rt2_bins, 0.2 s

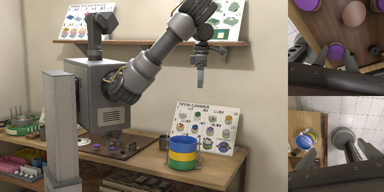R 414 -263 515, 0 0 -100, -64 -77 0, 110. L 284 379 43, 0 0 -100, 100 -8 0, 41. Camera -431 -1314 715, 47 86 -19, 88 -48 0

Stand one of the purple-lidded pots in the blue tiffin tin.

0 128 128 128 128 128 128 0 128 128 138 128 128 128 183
